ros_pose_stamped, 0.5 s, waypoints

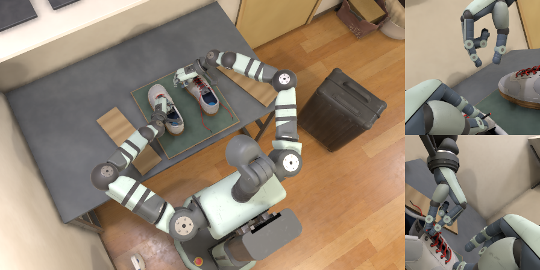R 585 -69 942, 5 31 -95, 27 91 31, 9, tips 12 24 105, 13 55 105, 6 37 62, -8 33 55. L 550 -2 889, 13 -52 -84, -94 20 -27, 0, tips 12 -34 105, 14 -44 106, 5 -38 54, -8 -36 48. Base. Camera -30 280 2260, 27 -23 -94, -51 -86 6
right_pose: {position: {x: 0.5852, y: -0.0687, z: 0.9425}, orientation: {x: 0.141, y: 0.977, z: 0.158, w: 0.002}}
right_gripper: {position: 0.0093}
right_thumb: {thumb_x: 0.0124, thumb_y: 0.0238, thumb_z: 0.1047}
right_index: {index_x: 0.0125, index_y: 0.0546, index_z: 0.1054}
right_middle: {middle_x: 0.0055, middle_y: 0.0368, middle_z: 0.0620}
right_ring: {ring_x: -0.0082, ring_y: 0.0334, ring_z: 0.0554}
left_pose: {position: {x: 0.5497, y: -0.0018, z: 0.8892}, orientation: {x: 0.577, y: -0.767, z: 0.260, w: 0.107}}
left_gripper: {position: 0.0000}
left_thumb: {thumb_x: 0.0123, thumb_y: -0.0340, thumb_z: 0.1054}
left_index: {index_x: 0.0137, index_y: -0.0442, index_z: 0.1058}
left_middle: {middle_x: 0.0052, middle_y: -0.0375, middle_z: 0.0543}
left_ring: {ring_x: -0.0081, ring_y: -0.0357, ring_z: 0.0480}
base: {forward: 0.0000, left: 0.0000, turn_left: 0.000}

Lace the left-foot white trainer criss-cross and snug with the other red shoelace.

right_pose: {position: {x: 0.5851, y: -0.0688, z: 0.9425}, orientation: {x: 0.141, y: 0.977, z: 0.158, w: 0.002}}
right_thumb: {thumb_x: 0.0128, thumb_y: 0.0232, thumb_z: 0.1042}
right_index: {index_x: 0.0119, index_y: 0.0547, index_z: 0.1056}
right_middle: {middle_x: 0.0055, middle_y: 0.0368, middle_z: 0.0618}
right_ring: {ring_x: -0.0083, ring_y: 0.0337, ring_z: 0.0550}
left_pose: {position: {x: 0.5496, y: -0.0011, z: 0.9039}, orientation: {x: 0.601, y: -0.723, z: 0.307, w: 0.147}}
left_thumb: {thumb_x: 0.0134, thumb_y: -0.0441, thumb_z: 0.1025}
left_index: {index_x: 0.0151, index_y: -0.0348, index_z: 0.1029}
left_middle: {middle_x: 0.0052, middle_y: -0.0370, middle_z: 0.0548}
left_ring: {ring_x: -0.0081, ring_y: -0.0349, ring_z: 0.0486}
